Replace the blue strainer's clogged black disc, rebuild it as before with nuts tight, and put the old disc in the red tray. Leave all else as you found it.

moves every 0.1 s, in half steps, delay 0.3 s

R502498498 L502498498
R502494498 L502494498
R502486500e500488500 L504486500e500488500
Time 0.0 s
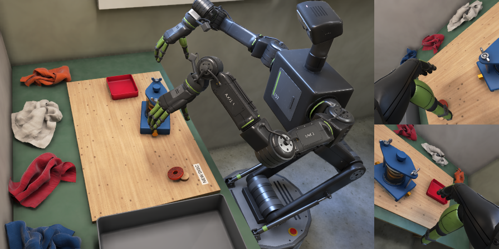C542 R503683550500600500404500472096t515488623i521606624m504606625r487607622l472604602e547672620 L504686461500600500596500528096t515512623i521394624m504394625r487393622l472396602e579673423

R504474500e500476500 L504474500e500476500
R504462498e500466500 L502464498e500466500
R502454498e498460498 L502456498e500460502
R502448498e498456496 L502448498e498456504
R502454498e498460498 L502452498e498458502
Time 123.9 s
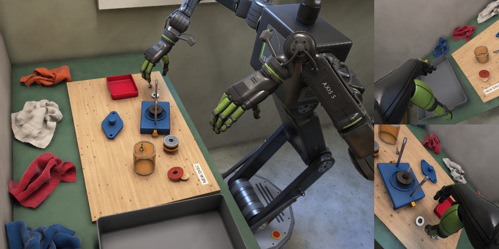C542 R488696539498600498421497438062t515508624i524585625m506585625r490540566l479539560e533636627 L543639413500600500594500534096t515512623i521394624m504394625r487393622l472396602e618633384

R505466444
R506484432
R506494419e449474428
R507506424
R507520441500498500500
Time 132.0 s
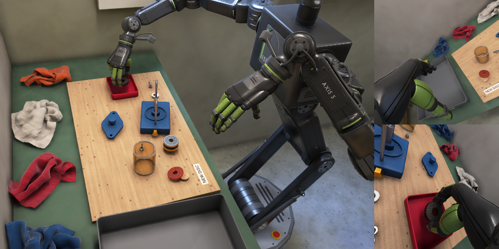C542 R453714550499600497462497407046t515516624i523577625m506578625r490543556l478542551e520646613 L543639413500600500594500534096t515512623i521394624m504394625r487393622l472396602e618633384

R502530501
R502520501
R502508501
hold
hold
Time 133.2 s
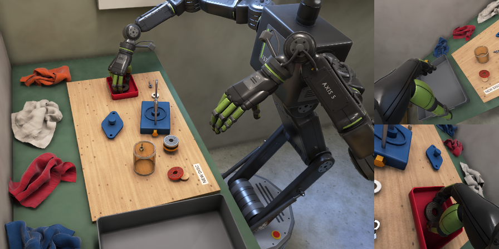C542 R453722551499600497462497407047t515516624i524578626m506578626r490543556l478542551e520649612 L543639413500600500594500534096t515512623i521394624m504394625r487393622l472396602e618633384

Ri500505500m500504500l501497503
Rt500493500i500501500m500501500r500498507l500499504
Rr500500504l500499503
Rr500500504
Rl500500502
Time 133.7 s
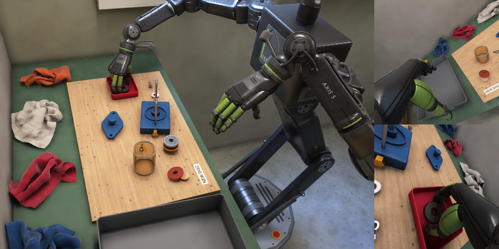C542 R453723551499600497462497407062t515508624i524586626m506586626r490541559l479539553e520649612 L543639413500600500594500534096t515512623i521394624m504394625r487393622l472396602e618633384

Rt500499500r500500502l500500502
Rt499500500r500500502
R502498501i500501500m500501500l501500502
R502488501r500499501
R502474501t500501500l500500502
R502454501l500500501
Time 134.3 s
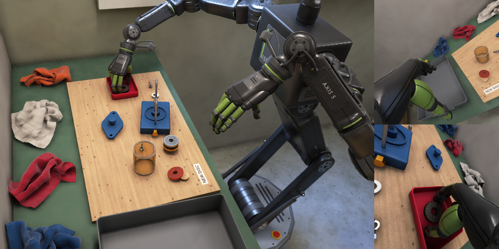C542 R453723551499600497462497407063t515507624i524585626m506585626r490541565l478539558e520649612 L543639413500600500594500534096t515512623i521394624m504394625r487393622l472396602e618633384

R504440499500498500500
R509438486t500501500
R517444470
R530450447501498498500
R541454428499496497500e488474487
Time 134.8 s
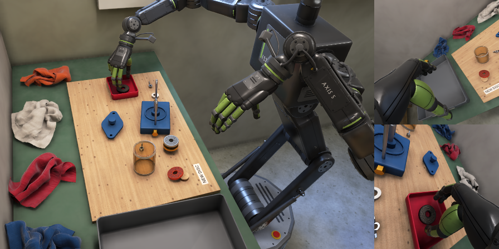C542 R453712551499600497463497407063t515507624i524585626m506586626r490540566l479539559e521645614 L543639413500600500594500534096t515512623i521394624m504394625r487393622l472396602e618633384

R545456416499496497500e485472477
R548454415499496497500e482474474
R548456415499494497500e482474472
R548456415
R548456415499496497500
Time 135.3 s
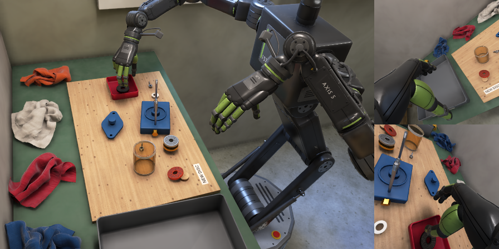C542 R463700533501600496465497406063t515508624i524585626m506586626r490540566l479539559e519638612 L543639413500600500594500534096t515512623i521394624m504394625r487393622l472396602e618633384

R545456416499496497500
R545456416499496497500e478468449
R547456417499496497500
R547456417499494497500
R548460415
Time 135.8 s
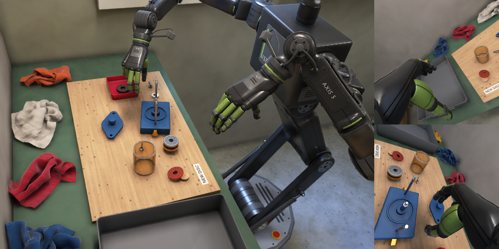C542 R475688509503600496469497405063t515508624i524585626m506586626r490540566l479539559e514631602 L543639413500600500594500534096t515512623i521394624m504394625r487393622l472396602e618633384

R548472415498496499500e483476430
R549486413497496497500e486480429
R549502413499496497500e486490421
R549514413498496499500e489498419
R548530415499496497500e492508418
